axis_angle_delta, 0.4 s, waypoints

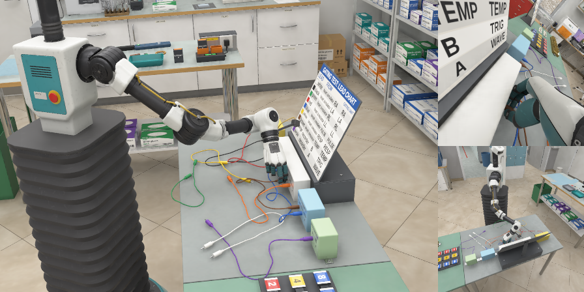R 233 -694 41, 3 -6 -100, -87 -49 0, 6, tips 13 36 124, 24 57 125, 6 58 125, -10 43 56, -22 41 51. Base. Camera -1304 -1154 969, 82 37 -44, 39 -92 -6

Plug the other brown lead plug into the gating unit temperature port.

position: 0.4 -0.4 0.0; rotation: -0.70 -0.61 0.37 0.4; gripper: 0.0; thumb: 0.3 2.0 -0.8; index: -0.3 -1.0 -0.4; middle: -0.1 -1.2 -0.6; ring: 0.0 0.0 0.0; little: 0.1 -0.1 0.1
base: 0.0 0.0 0.0
